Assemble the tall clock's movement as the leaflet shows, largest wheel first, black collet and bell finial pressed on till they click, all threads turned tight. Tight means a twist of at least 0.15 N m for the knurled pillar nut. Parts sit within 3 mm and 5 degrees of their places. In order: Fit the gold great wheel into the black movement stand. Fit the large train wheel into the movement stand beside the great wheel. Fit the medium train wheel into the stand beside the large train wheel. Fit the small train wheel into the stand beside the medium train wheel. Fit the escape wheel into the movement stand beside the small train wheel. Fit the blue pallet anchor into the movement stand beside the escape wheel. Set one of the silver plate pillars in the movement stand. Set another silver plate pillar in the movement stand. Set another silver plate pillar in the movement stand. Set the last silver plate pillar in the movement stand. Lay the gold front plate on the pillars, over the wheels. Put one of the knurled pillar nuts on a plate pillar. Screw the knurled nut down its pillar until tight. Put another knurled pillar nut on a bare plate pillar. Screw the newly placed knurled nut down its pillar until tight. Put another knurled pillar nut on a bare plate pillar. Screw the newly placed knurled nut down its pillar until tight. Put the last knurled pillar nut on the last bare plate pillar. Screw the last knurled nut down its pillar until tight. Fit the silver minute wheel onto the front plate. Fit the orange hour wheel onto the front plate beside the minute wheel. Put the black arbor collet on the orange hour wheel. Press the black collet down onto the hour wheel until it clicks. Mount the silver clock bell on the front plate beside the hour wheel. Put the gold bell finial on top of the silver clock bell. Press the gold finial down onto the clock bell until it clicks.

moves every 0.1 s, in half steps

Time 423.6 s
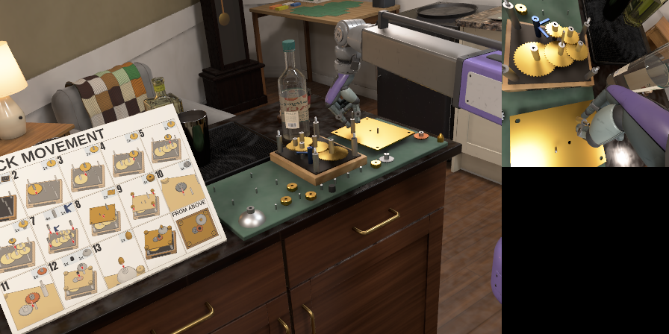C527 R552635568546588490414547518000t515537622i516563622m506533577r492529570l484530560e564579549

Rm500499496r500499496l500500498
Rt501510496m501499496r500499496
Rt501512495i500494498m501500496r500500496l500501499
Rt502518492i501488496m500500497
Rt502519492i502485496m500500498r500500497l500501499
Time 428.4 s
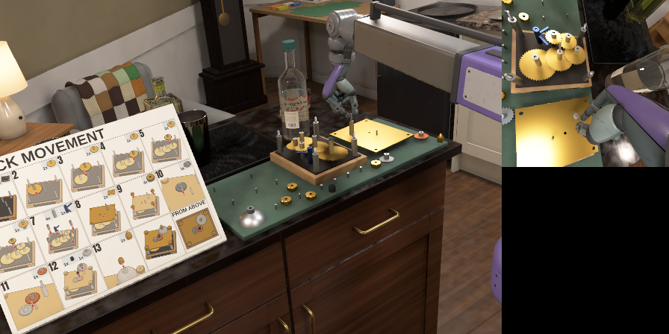C527 R552629568552584486418554517000t516538622i516560622m506536585r491531578l482533570e560574551

Rt499487500i499509501m500500502
Rm500500502
hold
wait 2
Rt500501500i500499500
R501502492502500502500t500499500i500501500
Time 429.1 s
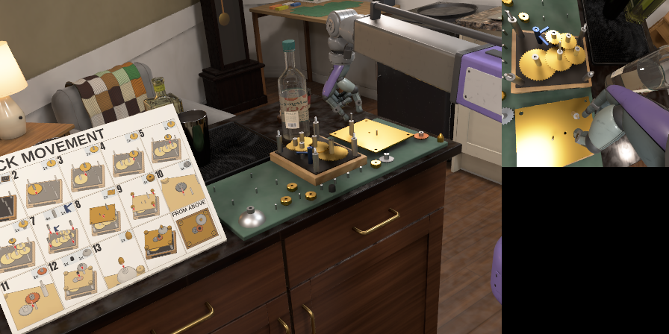C527 R552629568552584486418554517009t515528622i515567623m506536587r491531578l482533570e560574551

R499508484505500507500
R497516481507500507500
R498522486t500499500
R499526492502500502500
R501524496
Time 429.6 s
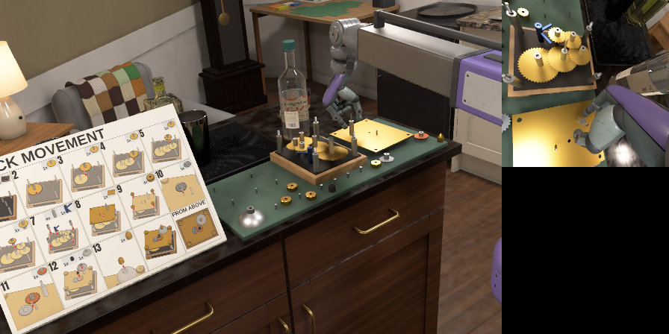C527 R551635565549586489416550519011t515526622i515569623m506536587r491531578l482533570e561578546

R503516496
R502508498
hold
R502500498
hold
hold
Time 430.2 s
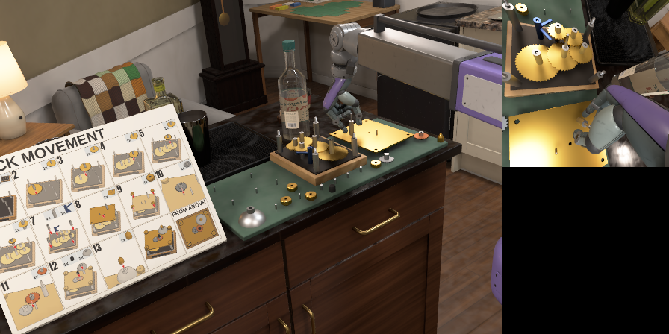C527 R550637565549587489416550519011t515526622i515569623m506536587r491531578l482533570e561580546

R502498498
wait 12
R504496499
hold
hold
R502498498
hold
hold
Rt500504500i500495500
Rt500506500i500494499
Ri501494499
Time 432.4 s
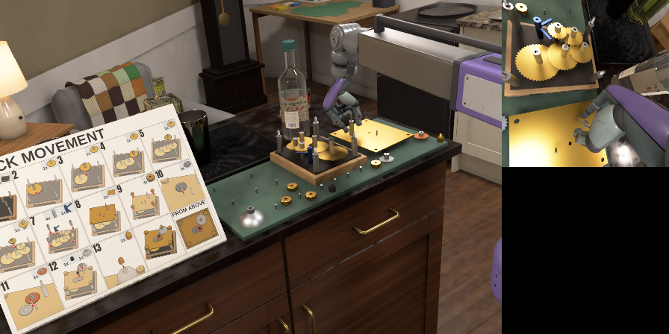C527 R551637565549587489416550519006t515530622i515565623m506536587r491531578l482533570e561580546

Rt500505500
Rt500505500i499505501
Rt500505500
Rt500504500
Rt500503499i500497500m500500499r500500499l501500500
Rt501507497i501492499m500499496r500499496l501499497
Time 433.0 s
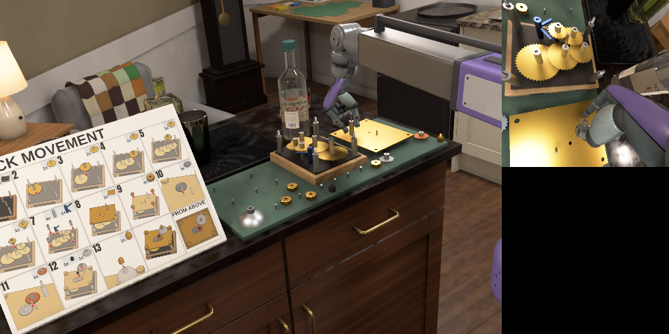C527 R551637565549587489416550519001t515536623i515567623m506536587r491531578l482533570e561580546

Rt501508496i501491498m500498496l502499496
Rt501510496i501491498m500498496r500499496l502499496
Rm500498496r500499496l502500496
Rm500498496r500499496l501499496
Ri501493499m500499496r500499496l501499496
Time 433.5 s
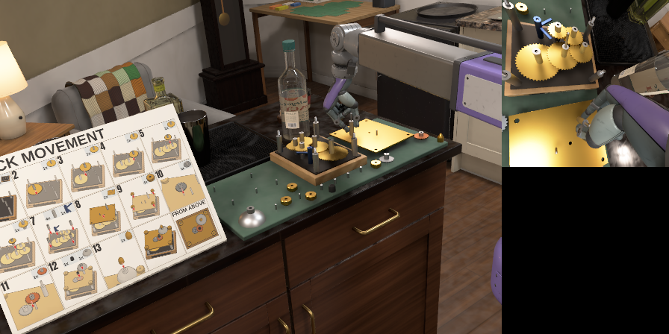C527 R551637565549587489415550519000t515537622i516563622m506534580r492530573l483531563e561581546

Rm501499496r500499496l501499496
Rm501499496r500499496
Rm500499496r500499496l500500498
Rt501512496i501491498m500499496r500499496
Rt502518493i502485496m500500497l500501499
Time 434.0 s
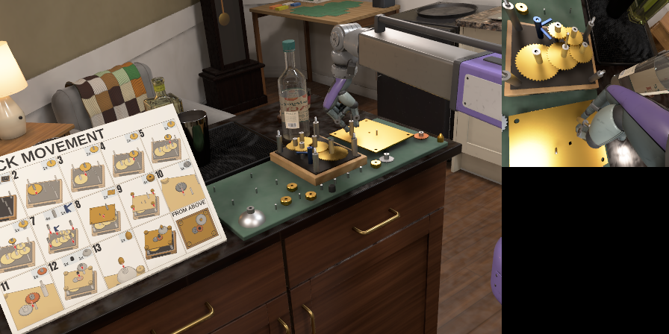C527 R551637565548587489415550519000t515536622i516563622m507532574r492528568l483530559e561581546

Rt502520492i503483495m500500497r500500497l500501499
Ri503483495
Rm500500498r500501498
Rr500501498
Rr500501497
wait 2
Rt504527487i504475491
Rt504528485i504473490m500500499
Rt504528485l501500500
Ri504473490
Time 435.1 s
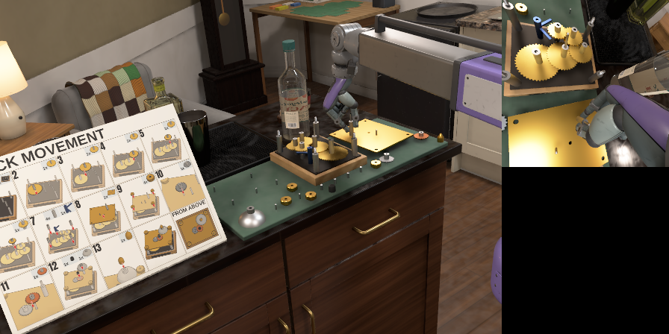C527 R551637565548587489415549519000t516538621i517562622m507532570r492529564l483531556e562580546

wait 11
R502494498
hold
R502492500
R500488500501500496500
R500484498499500494500
R500482498499500492500
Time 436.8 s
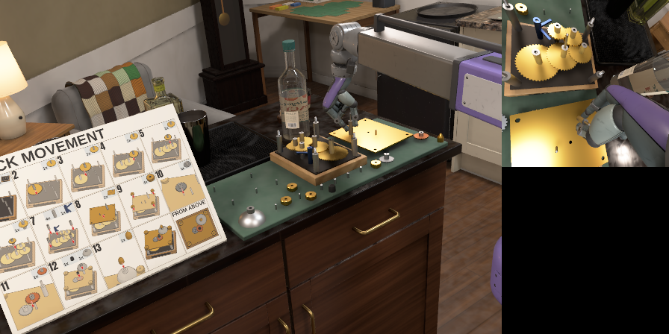C527 R551636565549586489416551519000t516539621i516563622m507532570r492529564l483531556e561580546

R502484502499500492500
R503486507499500494500
R506488511
R506486513499500496500
R508488515
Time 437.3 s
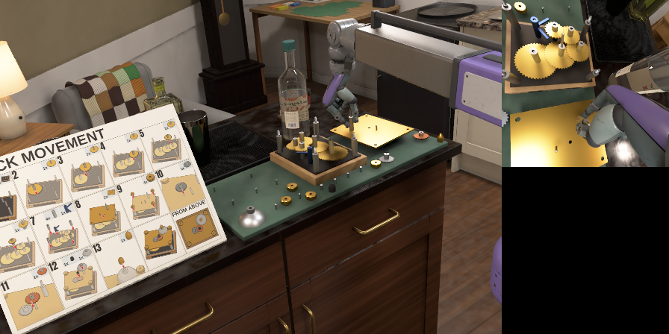C527 R551634567552585488418553519000t516539621i516563622m507532570r492529564l483531556e560578549

R506490513499500496500t504526486i505471489
R506494511
R503494507
R504494503
hold
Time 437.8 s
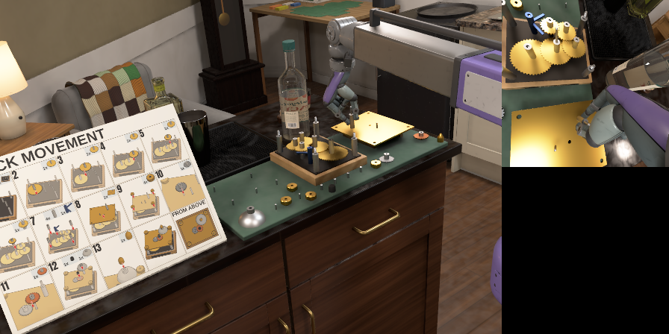C527 R552634570553584488418554518000t516539621i516563622m507532570r492529564l483531556e560578551

hold
hold
R502492500500500500500
R502492500502500502500
R502492498501500504500
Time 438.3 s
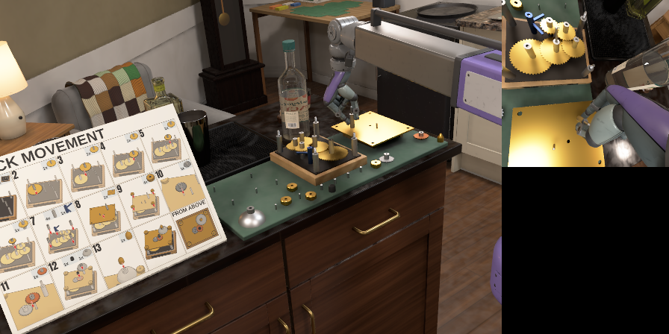C527 R552634570552585488417553519000t517538621i516563622m507532570r492529564l483531556e561578551

hold
hold
R502494498
Rt501526486
R502494498498500500500
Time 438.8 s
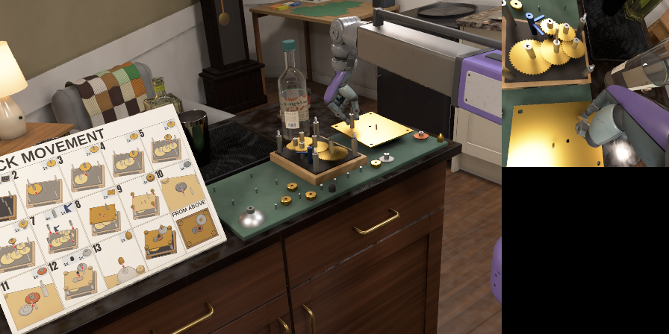C527 R552634570550586489416551519000t517538621i516563622m507532570r492529564l483531556e562578551

hold
hold
R502492498500500498500t502525488i505472490
Rt502523489i505474491
Rt501522490i504476492
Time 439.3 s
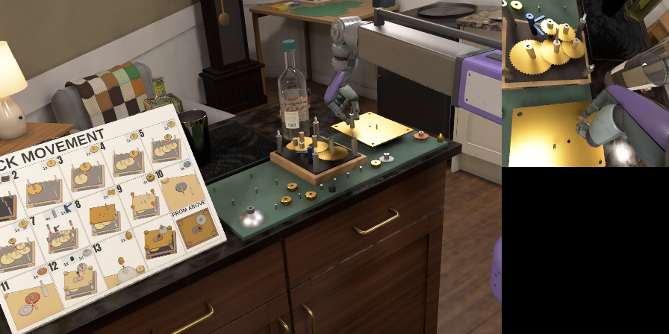C527 R552634570549586489416551519000t516539622i515563622m507532570r492529564l483531556e562578551

Rt501520490i504476492
Rt501520491i504477493
Rt501519491
Ri504477493
Rt501518492
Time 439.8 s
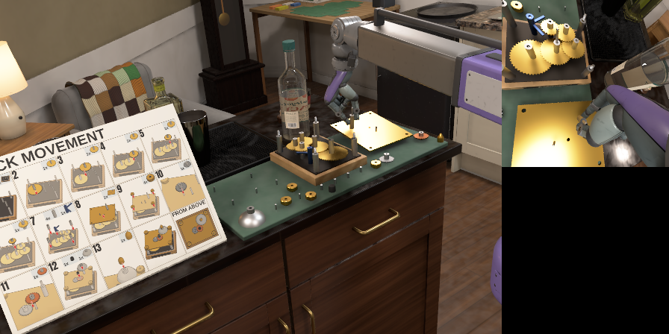C527 R552634570549586489416551519000t515539621i516564623m507532570r492529564l483531556e562578551

Ri503478493
Rt504517493i503479493
R502504498500500500500t504517493i503485494
Rt501494503i500503501m499504517r499502514l499501514
Rt501497503i499500500
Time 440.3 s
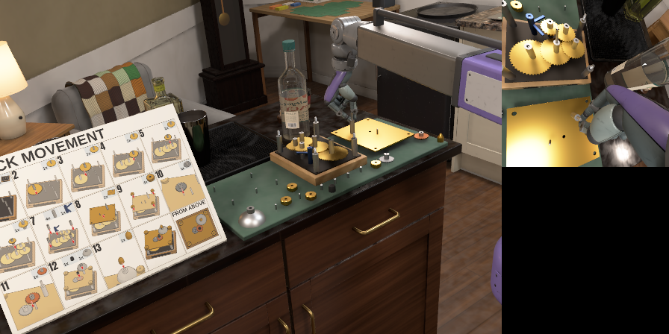C527 R552634570550586489416551519000t515545620i519555621m507533573r492529568l483531560e562578551

Rt500499502i498498499l499502511
Ri499496499
R502484500t500506498i501496499m500500502r500500499l500500501
R504468503t499505497m500499499r500499496l501499497
R506448501503500505500t499506498i500496499m501498497
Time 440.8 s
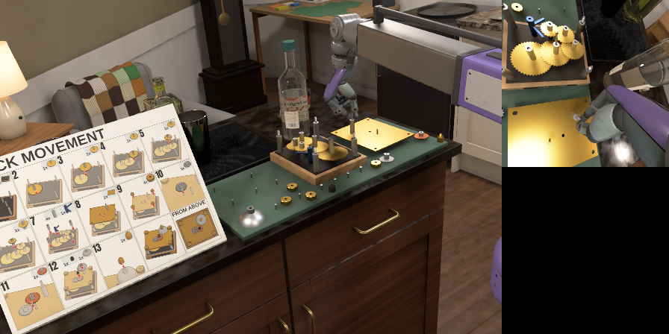C527 R552631571550586489416551519000t516542622i518554620m506536583r491531577l482532569e562575552

R509436497508500511500t499506498i500496499m501498496r500499496l501499496
R512442490513498520500r500499496l501500497
R517466483518498527500m500499497
R520486477519496532500r500500497
R522496475521496532500r500500497
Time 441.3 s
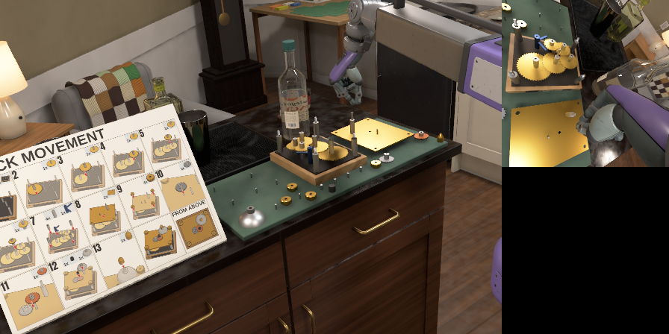C527 R554621568534594500408533522000t516542622i517553620m506535581r492530572l483531564e573568542

R523500473519498532500l501500500
R525502474521498532500
R524502476517498529500
R520502479516498525500
R512500486510498516500m501499497
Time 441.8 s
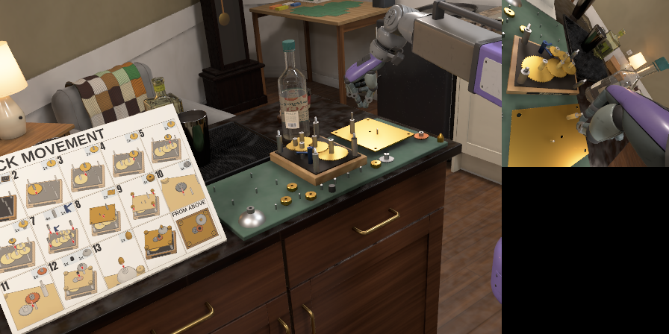C527 R559622563509598516403505524000t516542622i517553620m506535581r492530571l483531563e589573528

hold
hold
hold
Rt499503499i500502500m500499500
Rt498489502i499515502m499504511r500500499
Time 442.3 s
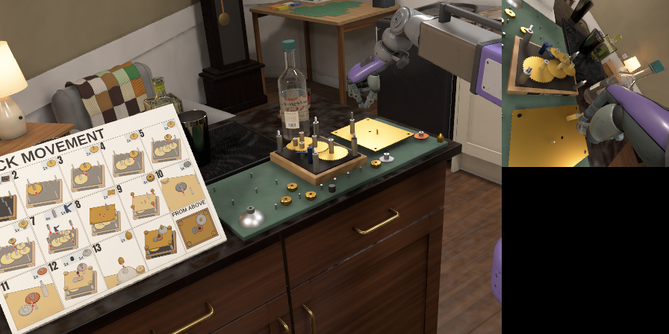C527 R559622563506598518403502523000t516542622i517554620m507535581r492530571l483531563e591574527

Rt498469504i500532503m498524534r500501502l500500502
Rt498457501i505542499m498554540r500501503l500500504
Rt501464498i507532497m501561527r499501503l500500505
Rt501476496i506518496m502544509r499501503
Ri503508498m502521500r499501503
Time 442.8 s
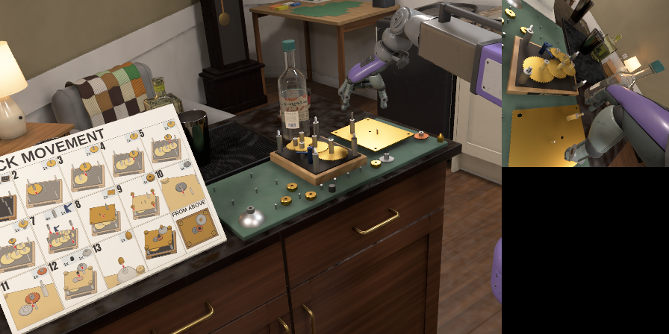C527 R559622563506598518403502523088t515496624i523600620m506597624r491531575l482531568e591574527

Rm501508499l500501502
Rt500499499i500499500m500501499l500502503
R503512496t500504499i500496501m500495500r500500501
R503532496
R503546496t500504500
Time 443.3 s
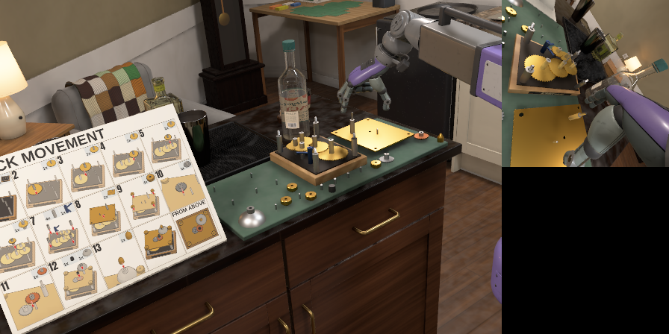C527 R559625562506598518403502523091t515494622i524600620m506600623r491532579l482532570e591577527

R502552498
R502548498t500504500i500496501m500497500
R502538498t500501500i500499501m499500500
R502530498502500500500t500499500m500501500
R502526498
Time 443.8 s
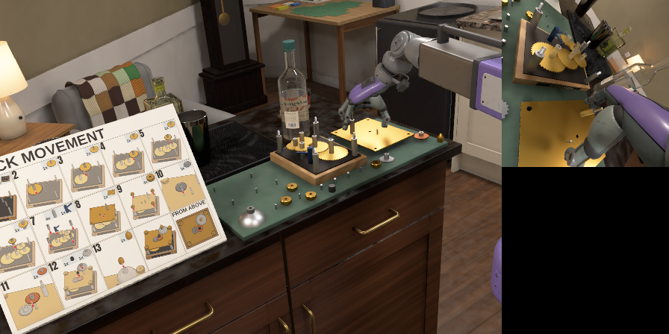C527 R559637563506598518403502523086t515497622i524598621m506599623r491532579l482532571e591586526

R502520498
R502512498
R502504498
R502500498
R502500498
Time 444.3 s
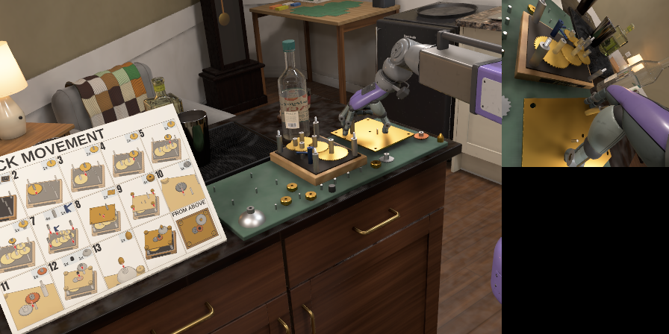C527 R559640563506598518403502523088t515496622i524598621m506599623r491532579l482532571e591589526

Rt500501500m500499500
Rt500503500i500499500l501500500
Rt500509501i500496501m500495500r500499497l501500499
Rt500517501i500492502m500491501r500499496l501499496
Rt501521500i500490502m500489500r500499496l502499496
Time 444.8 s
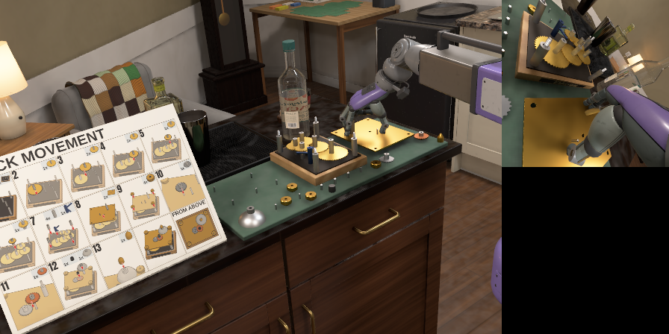C527 R559640562506598518403502523071t515506623i524592622m506593623r491531576l482532568e591589526

Rt501514500i500493501m500493500r500499496l502499496
Rt501508499i500495501m500493499r500499496l502500496
Rt501504499i500498500m500495499r500499496l501499496
Rt501505499m500494499r500499496l501499496
Rt500507500m500494500r500499496l500499496
Rt500510499i500497500m500492500r500499496
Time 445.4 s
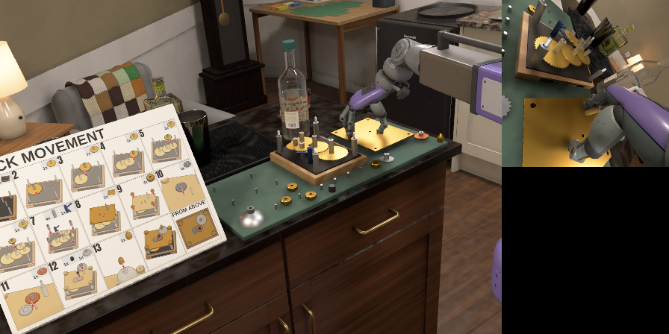C527 R559640563506598518403501523068t515508622i523588623m506592623r491529571l484530560e591589526

Rr500499496l500500498
Rr500500496l501501498
Rm500492500r500500496
hold
Rt500511500i500496501m500491500r500500497
Rt501518498i500492501m500487499l500500501
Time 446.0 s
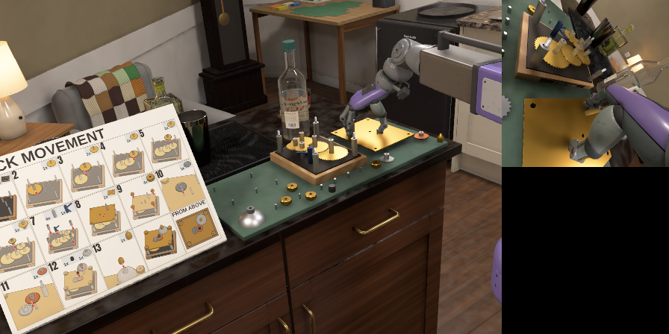C527 R559640562505598518403501523067t515508622i523588623m506591623r492529566l484531557e591589526

Rt501524497i500489501m500484498
Rt501525496
Rm500484498r500500497
Ri500493500m500483498
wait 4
Rt502535492i500488500m499477496
Rt502538490i500486500m499475496
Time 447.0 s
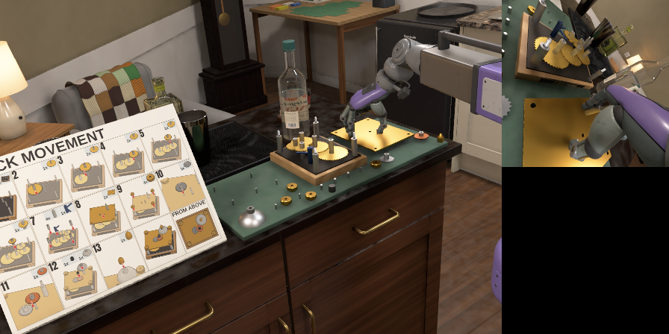C527 R559640562505598518403501523063t515509622i523584623m506591623r492528564l483531557e592589526

Rt502540489i499485500m499473495
Ri500488500
Ri500492500m500471495
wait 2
R498500500
hold
R498496500
